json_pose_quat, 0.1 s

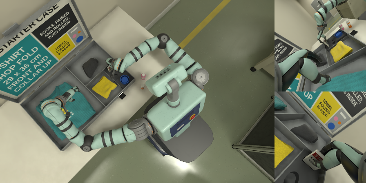R 582 112 83, 5 3 -100, 100 7 5, 8, tips 13 29 104, 17 48 105, 3 50 104. L 531 403 168, 6 -14 -99, -40 90 -15, 47, tips 12 -10 104, 18 -69 105, 3 -70 105. Base. Camera 106 271 1220, 19 -16 -97, -64 -77 0
{"right": {"position": [0.582, 0.112, 0.083], "rotation": [0.008, 0.682, 0.731, 0.025], "gripper": 0.008, "thumb": [0.013, 0.029, 0.104], "index": [0.017, 0.048, 0.105], "middle": [0.003, 0.050, 0.104]}, "left": {"position": [0.531, 0.403, 0.168], "rotation": [0.017, -0.208, 0.975, -0.074], "gripper": 0.047, "thumb": [0.012, -0.010, 0.104], "index": [0.018, -0.069, 0.105], "middle": [0.003, -0.070, 0.105]}, "base": [0.000, 0.000, 0.000]}

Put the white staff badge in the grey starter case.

{"right": {"position": [0.582, 0.113, 0.080], "gripper": 0.000, "thumb": [0.015, 0.040, 0.101], "index": [0.017, 0.040, 0.101], "middle": [0.003, 0.047, 0.104]}, "left": {"position": [0.530, 0.403, 0.168]}}
